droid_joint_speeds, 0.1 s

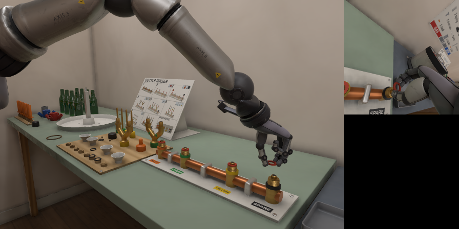R joints 140 55 -37 71 14 -7 -27, 374 -662 97, 1 -1 -100, 63 -78 2, 17, tips 12 25 104, 20 55 105, 5 54 105, -8 36 47. Torso joints 761. Base. Camera -184 -717 318, 85 49 -20, 50 -87 -1

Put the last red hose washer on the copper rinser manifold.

[-0.07, 0.06, 0.06, -0.03, -0.01, 0.07, 0.00, 0.98, 0.000, 0.000, 0.000, 0.000, 0.000, 0.000, 0.000, 0.000, 0.000, 0.000, 0.000, 0.000, 0.000, 0.000, 0.000, 0.00]
